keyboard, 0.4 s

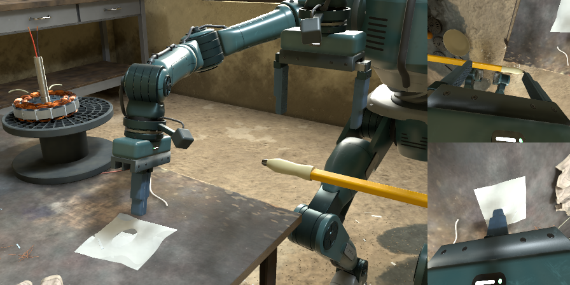R -135 381 643, -11 97 -23, -39 -26 -88, 0. L 152 214 630, 0 100 0, -80 0 60, 110. Camera 432, -1 38 92, 100 2 0

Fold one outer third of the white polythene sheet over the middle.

R> a5 f5 s2
